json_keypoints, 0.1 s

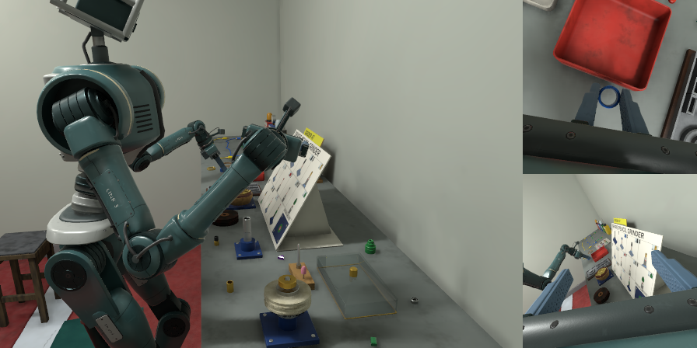R 450 -172 1142, 22 97 -10, 93 -24 -28, 110. L 292 646 860, 49 11 -86, 22 -98 0, 29. Base. Camera 356 -1069 1320, 6 96 -28, 100 -7 -3
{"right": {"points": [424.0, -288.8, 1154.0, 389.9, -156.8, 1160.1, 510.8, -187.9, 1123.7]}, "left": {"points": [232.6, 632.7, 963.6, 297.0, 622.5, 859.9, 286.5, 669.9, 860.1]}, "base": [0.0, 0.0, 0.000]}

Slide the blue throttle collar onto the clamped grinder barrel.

{"right": {"points": [424.1, -288.9, 1154.0, 390.1, -156.8, 1160.2, 510.9, -188.0, 1123.7]}, "left": {"points": [253.7, 596.0, 984.5, 315.2, 592.5, 881.1, 312.9, 612.4, 881.0]}, "base": [-0.2, 0.0, 0.000]}
